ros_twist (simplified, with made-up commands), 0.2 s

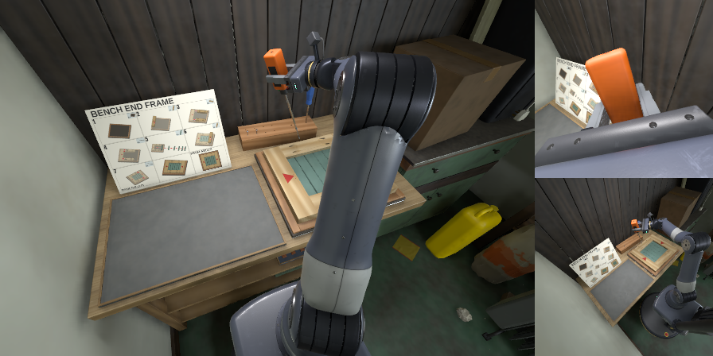R 661 -139 363, 81 53 -26, 58 -79 20, 42. Base. Head -20 49. Camera 14 125 680, 62 -23 -75, -35 -94 0

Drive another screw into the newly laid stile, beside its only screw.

twist: {linear: {x: -0.197, y: 0.127, z: -0.150}, angular: {x: -0.85, y: 0.38, z: 0.49}}
gripper: {position: 0.032}
cmd_vel: {linear: {x: 0.000, y: 0.000}, angular: {z: 0.00}}
head: {pan: 0.00, tilt: 0.00}
